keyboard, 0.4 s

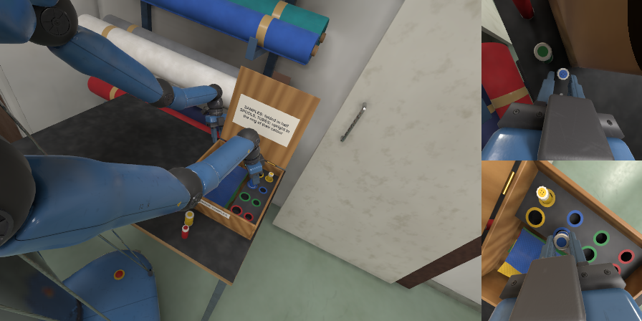R 206 658 628, 35 93 13, 34 0 -94, 29. L 51 703 888, 26 89 -38, -82 0 -57, 30. Base. Camera 753, 15 67 73, 97 -22 0

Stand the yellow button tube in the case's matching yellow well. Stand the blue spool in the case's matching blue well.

R> f2 x4 L> d5 f1 s6
